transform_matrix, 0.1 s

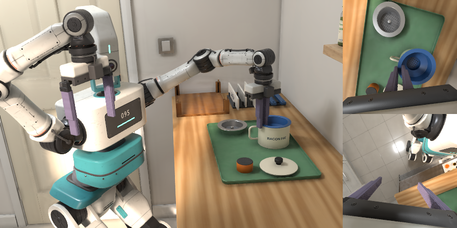R 313 -311 304, 0 0 -100, 0 100 0, 128. L 566 303 97, 0 -1 -100, 56 83 -1, 12. Base. Camera 992 -943 658, -52 77 -36, 84 54 -7
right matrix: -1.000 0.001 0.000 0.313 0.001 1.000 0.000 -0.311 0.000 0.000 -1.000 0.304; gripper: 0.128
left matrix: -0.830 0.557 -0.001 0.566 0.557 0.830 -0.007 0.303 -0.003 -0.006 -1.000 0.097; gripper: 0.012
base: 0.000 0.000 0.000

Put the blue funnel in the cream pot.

right matrix: -1.000 0.000 0.000 0.313 0.000 1.000 0.000 -0.310 0.000 0.000 -1.000 0.305
left matrix: -0.830 0.558 0.000 0.566 0.558 0.830 -0.007 0.303 -0.004 -0.006 -1.000 0.097; gripper: 0.030
